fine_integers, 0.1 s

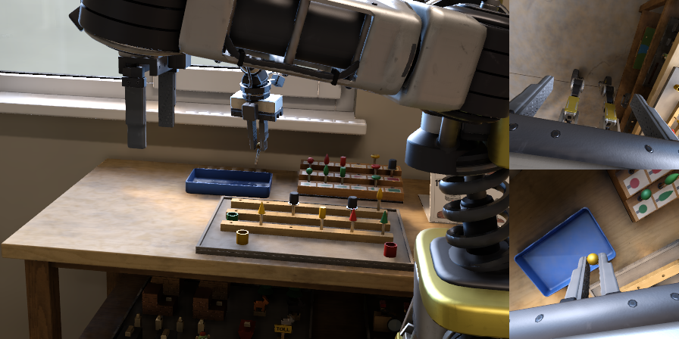R 367 -643 122, -6 -19 -98, -96 27 0, 14. L 398 64 314, 0 0 -100, 0 -100 0, 110. Base. Camera 148 847 502, 14 -95 -28, -99 -16 4
36723,-64262,12219,17972,-23717,1759,1421,39847,6411,31398,31414,0,-4,11000,0,0,0

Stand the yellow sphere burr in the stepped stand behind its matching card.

33810,-68076,12299,17445,-22404,3187,875,39859,6417,31390,31414,1,-5,11000,16,0,0
